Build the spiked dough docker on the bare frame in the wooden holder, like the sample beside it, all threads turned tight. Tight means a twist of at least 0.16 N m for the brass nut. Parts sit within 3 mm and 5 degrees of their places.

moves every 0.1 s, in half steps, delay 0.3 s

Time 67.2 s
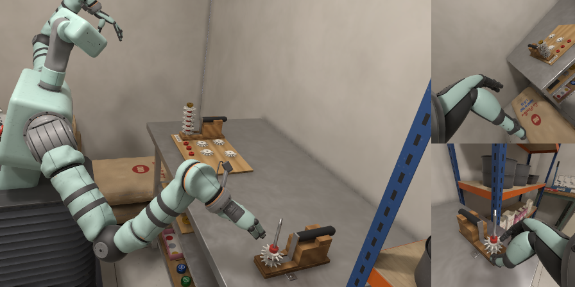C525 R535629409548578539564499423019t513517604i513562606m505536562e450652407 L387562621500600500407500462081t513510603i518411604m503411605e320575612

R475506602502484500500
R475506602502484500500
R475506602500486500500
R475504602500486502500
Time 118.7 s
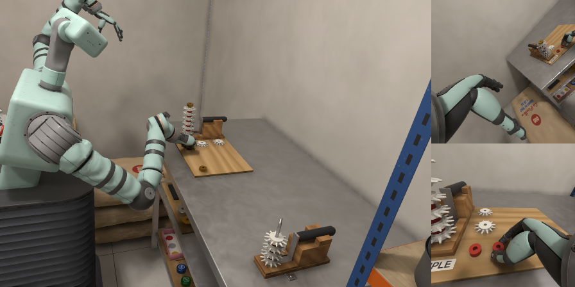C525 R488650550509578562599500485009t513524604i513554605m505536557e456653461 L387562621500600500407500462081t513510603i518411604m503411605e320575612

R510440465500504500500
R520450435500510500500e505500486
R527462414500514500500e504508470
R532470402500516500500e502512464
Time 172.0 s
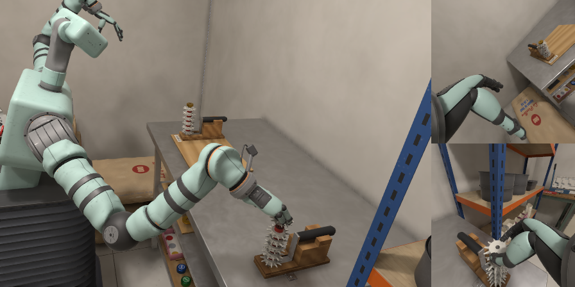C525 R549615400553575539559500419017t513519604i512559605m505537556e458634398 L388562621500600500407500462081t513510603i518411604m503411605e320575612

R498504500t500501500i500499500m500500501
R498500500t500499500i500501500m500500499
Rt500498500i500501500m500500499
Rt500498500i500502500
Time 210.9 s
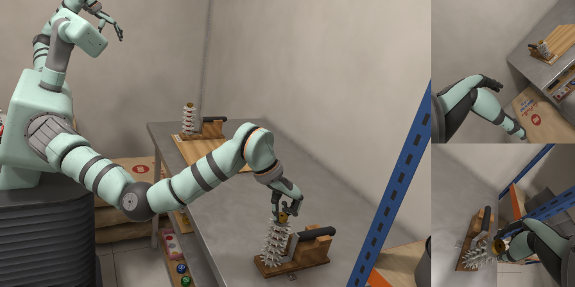C525 R550614401500600500599500485004t501527604i526551605m505537559e468613401 L388562621500600500407500462081t513510603i518411604m503411605e320575612

Rt511509497i494492497
Rt510510497i496491497
hold
Rt503497500i497503500
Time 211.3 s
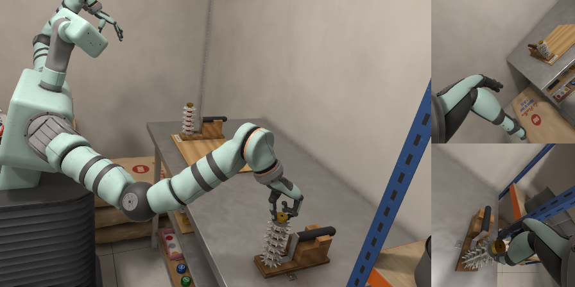C525 R550615401500600500599500485011t508523604i518555605m505537559e468613401 L388562621500600500407500462081t513510603i518411604m503411605e320575612

Rt501495500i497506500
Rt499495500i500505500
R498498500t493497500i507503500
Rt486502500i513498500
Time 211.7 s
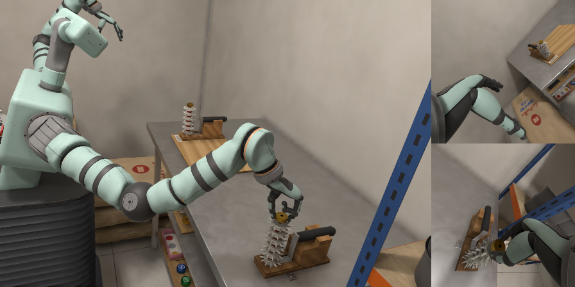C525 R550615401500600500599500485014t514521604i513558605m505537559e468613401 L388562621500600500407500462081t513510603i518411604m503411605e320575612

Rt483507500i515493500
Rt488509500i510492500
Rt497510500i503491500
Rt505511499i496490498
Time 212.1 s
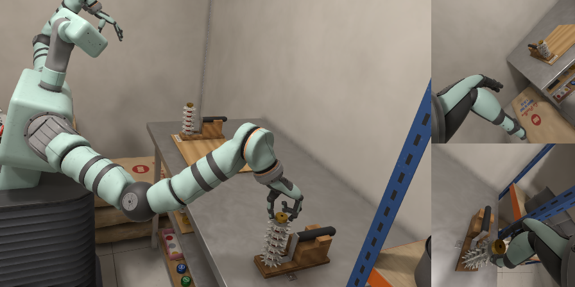C525 R550615401500600500599500485018t505518604i522560605m505537559e468613401 L388562621500600500407500462081t513510603i518411604m503411605e320575612

Rt509511499i493489498
Rt510506500i495492498
Ri495493498
Rt510505499i495494497
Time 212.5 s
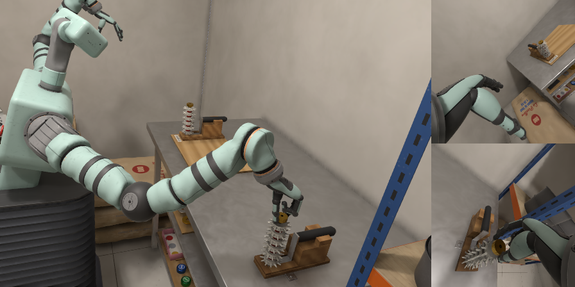C525 R550615401500600500599500485004t498528605i527551605m505537559e468613401 L388562621500600500407500462081t513510603i518411604m503411605e320575612

Rt510506498i494494497
Rt511506498i493494497
Rt512507497i493493497
Rt512508497i493492497
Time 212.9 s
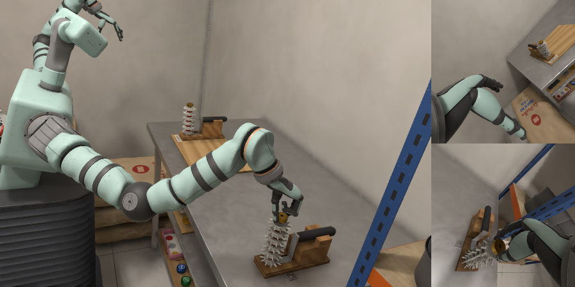C525 R550615401500600500599500485005t501527605i525551605m505537559e468613401 L388562621500600500407500462081t513510603i518411604m503411605e320575612

Ri494491497
Rt508511497
Rt504499500i497502500
Rt502496500i498505500
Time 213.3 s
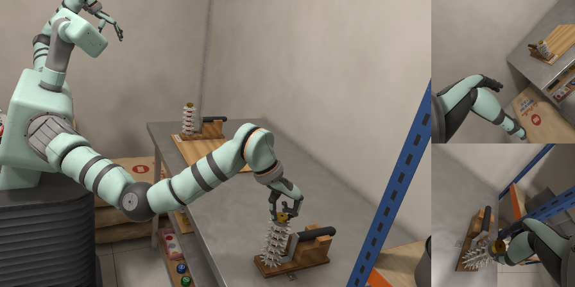C525 R550615401500600500599500485011t510522604i516555605m505537559e468613401 L388562621500600500407500462081t513510603i518411604m503411605e320575612

Rt500495500i499506500
Rt495496500i504504500
Rt489500500i511500500
Rt484505500i516495500
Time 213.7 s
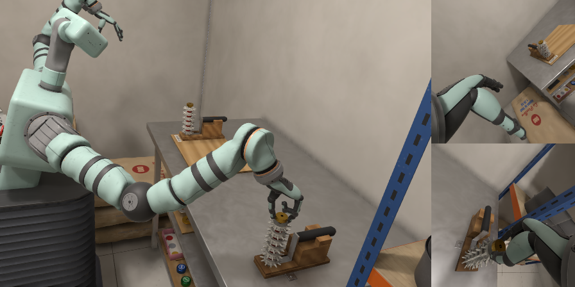C525 R550615401500600500599500485015t514520604i512559605m505537559e468613401 L388562621500600500407500462081t513510603i518411604m503411605e320575612

Rt485508500i513493500
Rt493509500i506492500
Rt502511499i498490499
Rt509512499i494488498
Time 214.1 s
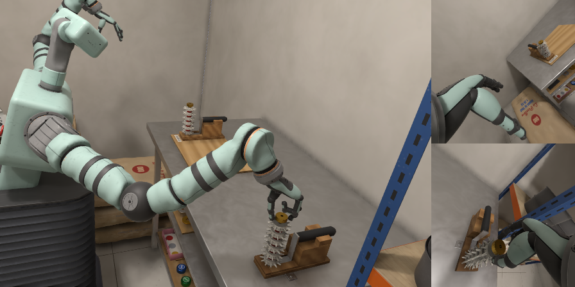C525 R550615401500600500599500485018t504518605i522560605m505537559e468613401 L388562621500600500407500462081t513510603i518411604m503411605e320575612

Rt510507500i494491498
Rt509505500
Rt509505499i494493497
Rt510506498i494494497
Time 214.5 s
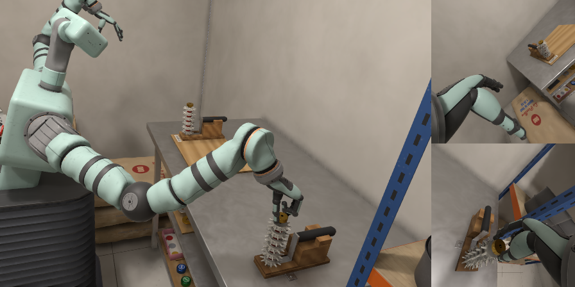C525 R550615401500600500599500485003t499528605i527551605m505537559e468613401 L388562621500600500407500462081t513510603i518411604m503411605e320575612

Rt510506498i493494497
Rt511507498i493494497
Rt511508497i493493497
Rt511509497i494492497
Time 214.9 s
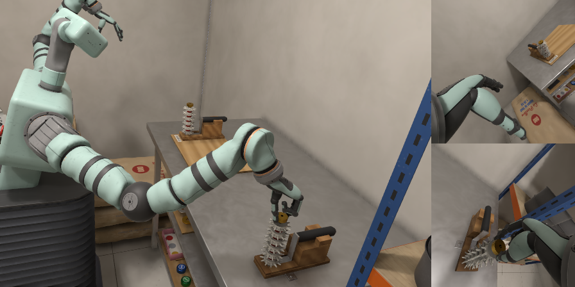C525 R550615401500600500599500485006t502526605i524552605m505537559e468613401 L388562621500600500407500462081t513510603i518411604m503411605e320575612

Rt510510497i496491497
Rt505499500i496501500
Rt503497500i498504500
Rt502495500i499506500
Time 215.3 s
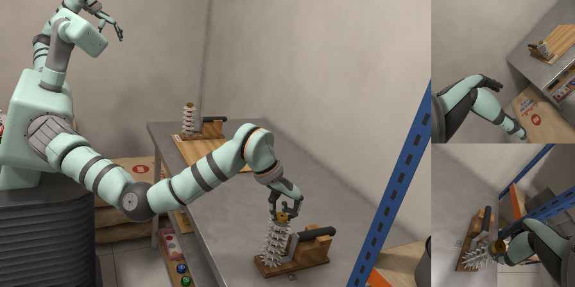C525 R550615401500600500599500485011t509522604i516556605m505537559e468613401 L388562621500600500407500462081t513510603i518411604m503411605e320575612

Rt498496500i502504500
Rt491498500i508501500
Rt485503500i514496500
Rt484507500i515493500
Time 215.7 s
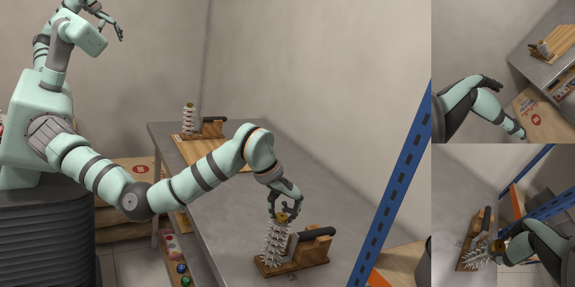C525 R550615401500600500599500485017t515519604i512560605m505537559e468613401 L388562621500600500407500462081t513510603i518411604m503411605e320575612

Rt490509500i509492500
Rt499510499i501491499
Rt507512499i495489498
Rt509511498i493489497
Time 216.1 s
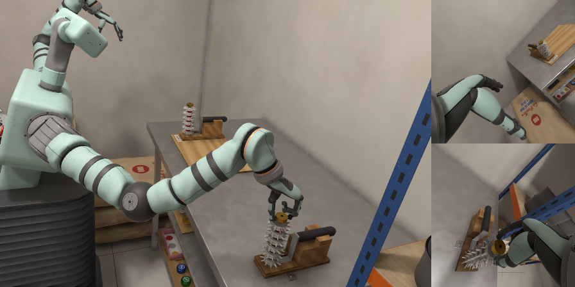C525 R550615401500600500599500485013t499521605i527557606m505537559e468613401 L388562621500600500407500462081t513510603i518411604m503411605e320575612

Rt509506500i495493498
Ri495493498
Rt509505499i494494497
Rt510506498i493494497
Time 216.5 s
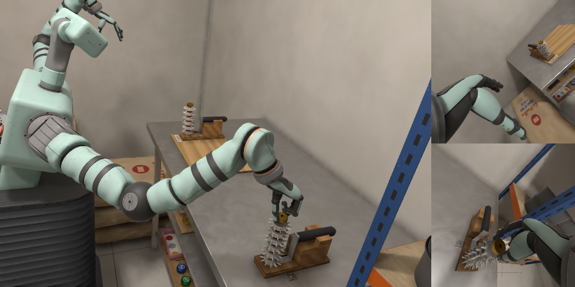C525 R550615401500600500599500485003t500528604i526550605m505537559e468613401 L388562621500600500407500462081t513510603i518411604m503411605e320575612

Rt512506498i493494497
Rt512507497i493493497
Rt512508497i494492497
Rt511510497i495491497
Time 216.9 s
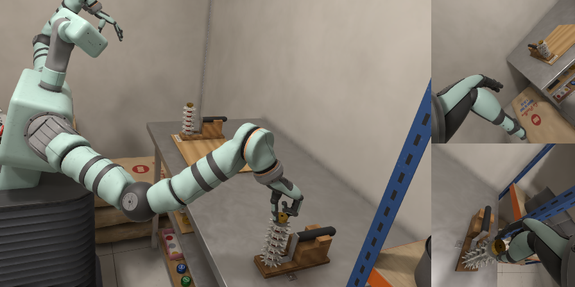C525 R550615401500600500599500485007t503525604i522553605m505537559e468613401 L388562621500600500407500462081t513510603i518411604m503411605e320575612

hold
Rt503498500i497503500
Rt502495500i498506500
Rt500495500i500506500
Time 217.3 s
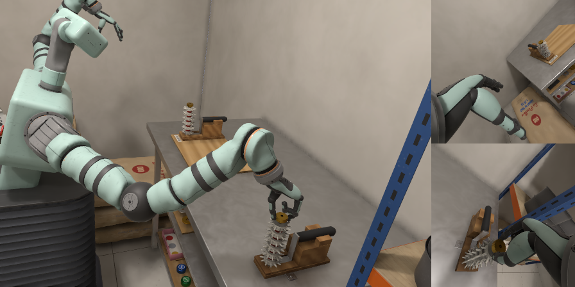C525 R550615401500600500599500485012t511522604i515556605m505537559e468613401 L388562621500600500407500462081t513510603i518411604m503411605e320575612

Rt494497500i505503500
Rt487501500i512499500
Rt483506500i515494500
Rt487509500i512492500
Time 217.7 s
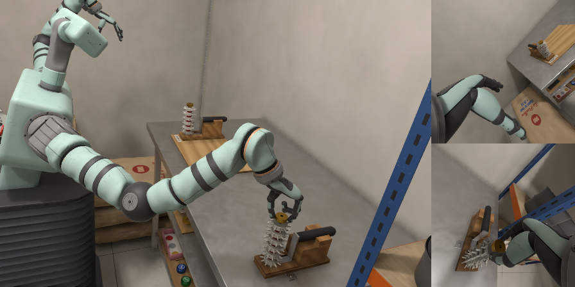C525 R550615401500600500599500485018t515518604i512560605m505537559e468613401 L388562621500600500407500462081t513510603i518411604m503411605e320575612

Rt495509500i504491500
Rt504511499i497490498
Rt509512498i494488497
Rt510507500i495492498
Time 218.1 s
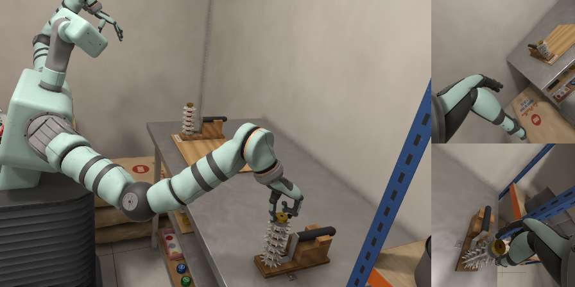C525 R550615401500600500599500485011t497523605i529556605m505537559e468613401 L388562621500600500407500462081t513510603i518411604m503411605e320575612

Rt509506499i495493498
Rt509505499i494494498
Rt509505498i493494497
Rt511506498i493494497
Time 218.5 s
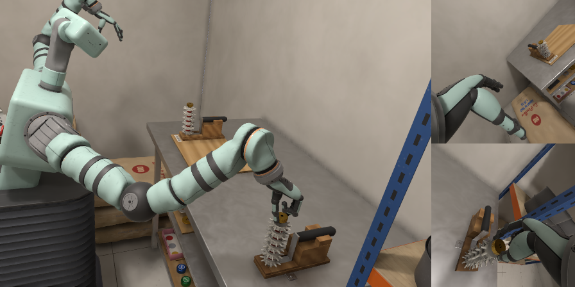C525 R550615401500600500599500485003t500528604i527550605m505537559e468613401 L388562621500600500407500462081t513510603i518411604m503411605e320575612

Rt512507498i493494497
Rt511508497i493493497
Rt511509497i494492497
Rt509510497
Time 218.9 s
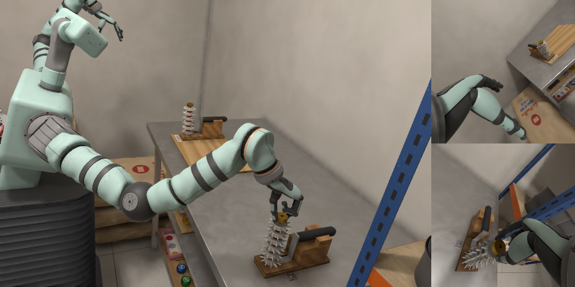C525 R550615401500600500599500485008t504524604i521554605m505537559e468613401 L388562621500600500407500462081t513510603i518411604m503411605e320575612

Rt504499500i496502500
Rt502496500i498505500
Rt501495500i498505500
Rt497496500i503504500
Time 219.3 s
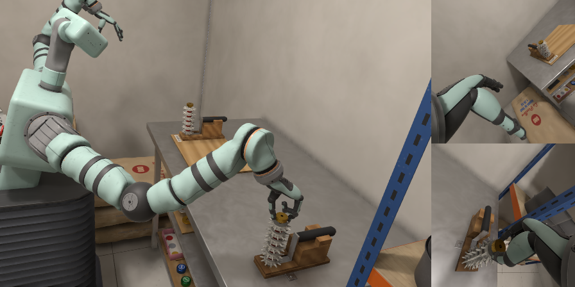C525 R550615401500600500599500485012t512522604i514556605m505537559e468613401 L388562621500600500407500462081t513510603i518411604m503411605e320575612

Rt490499500i510500500
Rt484504500i515496500
Rt484508500i514493500
Rt491509500i507492500
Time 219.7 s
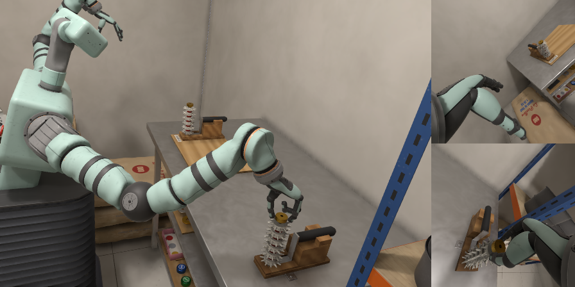C525 R550615401500600500599500485019t513517604i514561605m505537559e468613401 L388562621500600500407500462081t513510603i518411604m503411605e320575612

Rt501510499i500490499
Rt508512499i494488498
Rt509511498i493489497
Rt509506500i495493498
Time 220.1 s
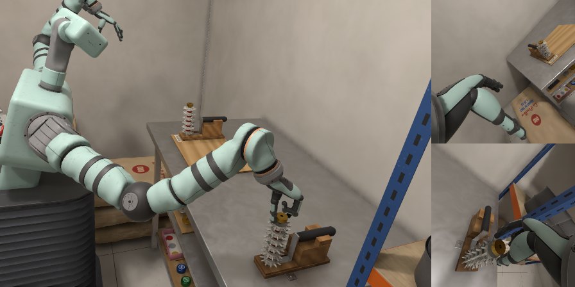C525 R550615401500600500599500485009t496524605i529554605m505537559e468613401 L388562621500600500407500462081t513510603i518411604m503411605e320575612

Rt509505499i495494497
Rt510505499i494494497
Rt511505498i493494497
Rt512506498i493494497
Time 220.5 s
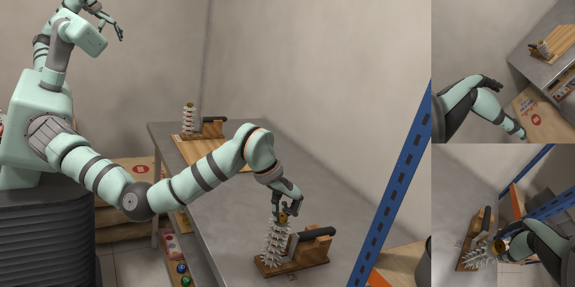C525 R550615401500600500599500485003t500528604i526551605m505537559e468613401 L388562621500600500407500462081t513510603i518411604m503411605e320575612

Rt512507497i493493497
Rt511509497i494492497
Rt509510497i495491497
Rt507511497
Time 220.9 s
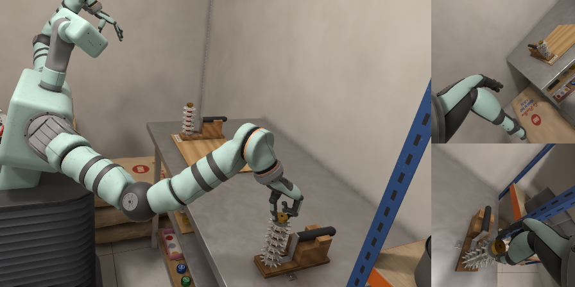C525 R550615401500600500599500485010t506523604i520554605m505537559e468613401 L388562621500600500407500462081t513510603i518411604m503411605e320575612

Rt503497500i497503500
Rt502495500i499506500
Rt499495500i501506500
Rt493497500i507503500
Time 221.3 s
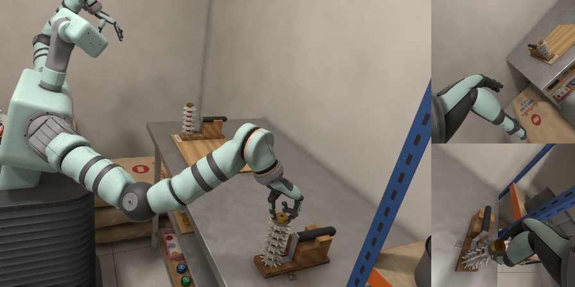C525 R550615401500600500599500485012t513522604i513556605m505537559e468613401 L388562621500600500407500462081t513510603i518411604m503411605e320575612

Rt486502500i513498500
R498498498t484507500i516493500
Rt488509500i510492500
Rt497510500i503491500
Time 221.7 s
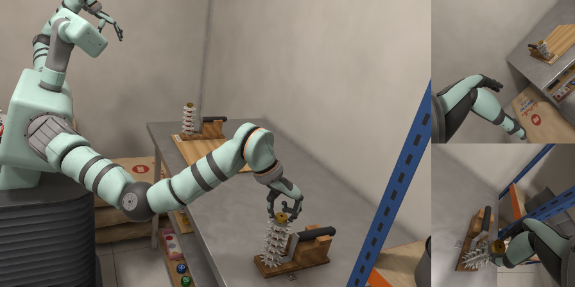C525 R550615401500600500599500485019t510517604i516562605m505537559e468613401 L388562621500600500407500462081t513510603i518411604m503411605e320575612

Rt505511499i496489498
Rt509512499i493488498
Rt509506500i494492498
Rt509505500i494493498
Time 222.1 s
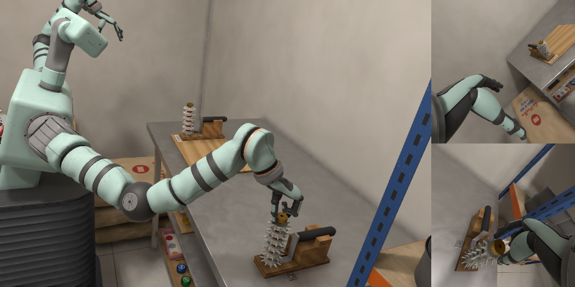C525 R550615401500600500599500485006t498526605i528552605m505537559e468613401 L388562621500600500407500462081t513510603i518411604m503411605e320575612

Rt509505499i494494497
Rt511505498i494494497
Rt511506498i493494497
Rt512507497i493493497
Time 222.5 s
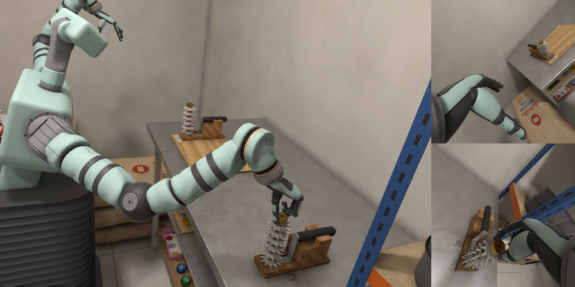C525 R550615401500600500599500485004t501527605i525551606m505537559e468613401 L388562621500600500407500462081t513510603i518411604m503411605e320575612

Rt511509497i493493497
Rt511510497
Ri497491497
Rt504499500i497502500
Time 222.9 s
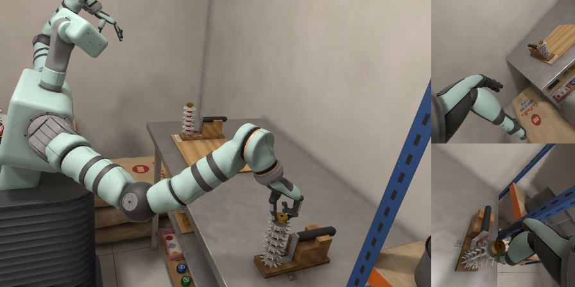C525 R550615401500600500599500485010t507523604i518555605m505537559e467613401 L388562621500600500407500462081t513510603i518411604m503411605e320575612

Rt502495500i498505500
Ri499506500
Rt496496500i504504500
Rt489500500i511500500
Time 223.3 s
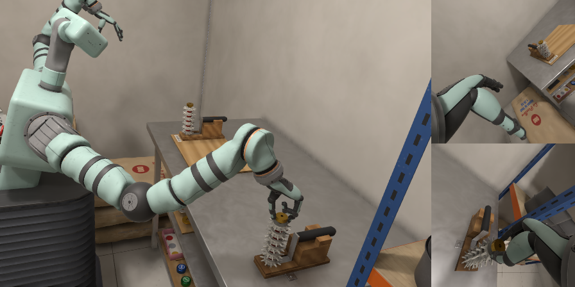C525 R550615401500600500599500485013t514521604i513557605m505537559e467613401 L388562621500600500407500462081t513510603i518411604m503411605e320575612

Rt483505500i515495500
Rt485508500i513493500
Rt493509500i506491500
Rt503511499i499490499
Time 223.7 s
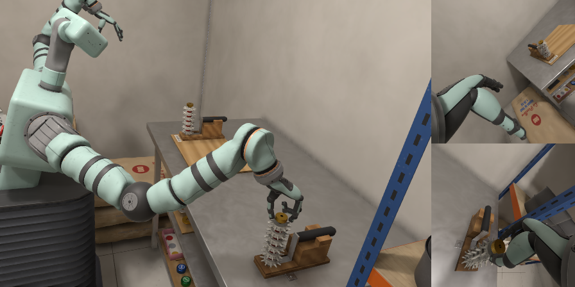C525 R550615401500600500599500485019t508517605i520561605m505537559e468613401 L388562621500600500407500462081t513510603i518411604m503411605e320575612

Rt509512499i494488498
Rt510507500i494491498
Rt508505500i494493498
Rt509505499
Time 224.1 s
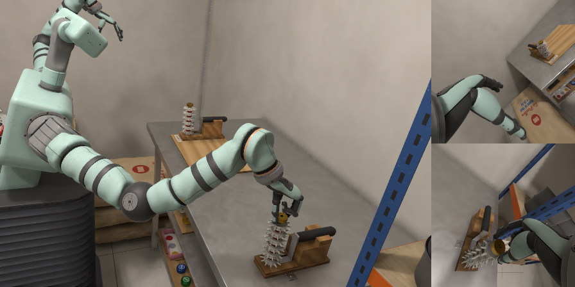C525 R550615401500600500599500485004t499528605i528551605m505537559e468613401 L388562621500600500407500462081t513510603i518411604m503411605e320575612

Rt510506498i494494497
Rt510506498i493494497
Rt511507498i492494497
Rt512508497i493493497
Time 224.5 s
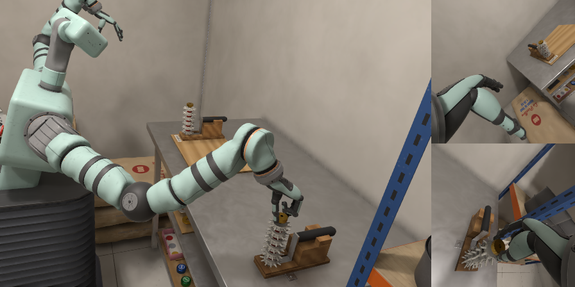C525 R550615401500600500599500485005t502526605i525551606m505537559e468613401 L388562621500600500407500462081t513510603i518411604m503411605e320575612

Rt511509497i494492497
Rt510510497i496491497
Rt504499500i496501500
Rt503497500i498504500
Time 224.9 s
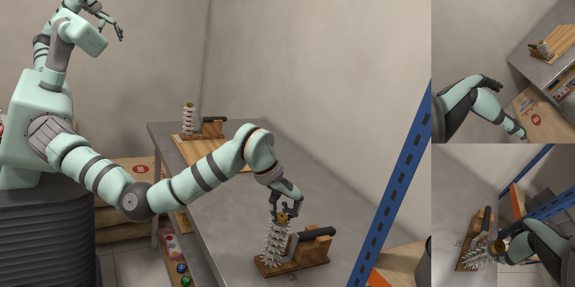C525 R550615401500600500599500485011t509523605i517555605m505537559e467613401 L388562621500600500407500462081t513510603i518411604m503411605e320575612

Rt501495500i498506500
Rt498496500i502504500
Rt491498500i508501500
Rt485503500i514496500
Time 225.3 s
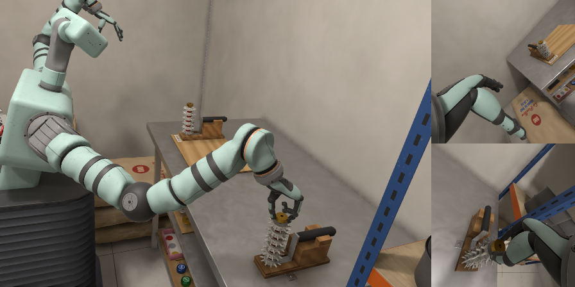C525 R550615401500600500599500485014t514520605i513558605m505537559e467613401 L388562621500600500407500462081t513510603i518411604m503411605e320575612

Rt484507500i515493500
Rt490509500i509493500
Rt499510499i501491499
Rt507512499i495489498
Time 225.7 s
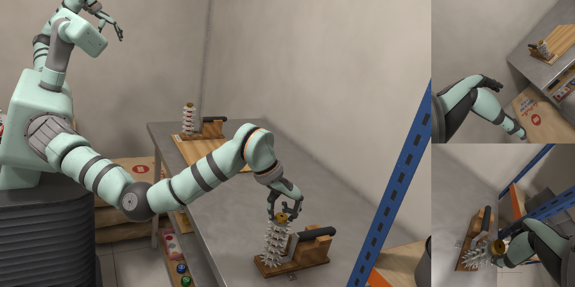C525 R550615401500600500599500485017t504518605i523559606m505537559e468613401 L388562621500600500407500462081t513510603i518411604m503411605e320575612

Rt509512499i493489497
Rt509506500i495493498
Rt509505499i495493497
Rt510505498i495494497
